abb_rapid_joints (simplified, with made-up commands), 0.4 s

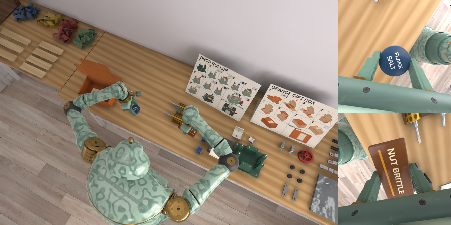R joints 96 21 -86 97 128 -115 25, 461 -59 198, 1 1 -100, 100 -3 1, 54. L joints 53 67 -37 124 130 -113 23, 393 271 201, 8 -30 -95, -90 -43 6, 54. Torso joints 363. Base. Camera 17 -245 1527, 32 23 -92, 55 -84 -2
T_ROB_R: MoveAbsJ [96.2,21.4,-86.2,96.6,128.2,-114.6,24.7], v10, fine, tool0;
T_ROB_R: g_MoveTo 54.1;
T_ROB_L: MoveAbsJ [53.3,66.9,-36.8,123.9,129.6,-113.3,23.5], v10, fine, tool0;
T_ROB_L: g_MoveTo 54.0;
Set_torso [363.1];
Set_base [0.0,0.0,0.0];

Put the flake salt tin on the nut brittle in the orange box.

T_ROB_R: MoveAbsJ [96.2,21.3,-86.2,96.6,128.3,-114.6,24.7], v150, fine, tool0;
T_ROB_R: g_MoveTo 44.3;
T_ROB_L: MoveAbsJ [53.3,67.0,-36.8,123.9,129.6,-113.2,23.4], v150, fine, tool0;
T_ROB_L: g_MoveTo 47.2;
Set_base [1.2,33.2,1.2];
